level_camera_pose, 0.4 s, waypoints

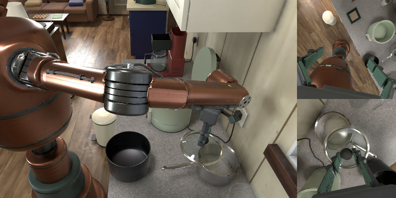R 234 633 554, -2 100 1, -53 -1 -85, 39. L -235 221 1012, 0 100 0, 74 0 -67, 138. Camera 847, 1 62 79, 100 -2 0
R558658388498600501447499415039 L441555503500600500574500433138

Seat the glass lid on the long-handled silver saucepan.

R579662387500600500440500420000
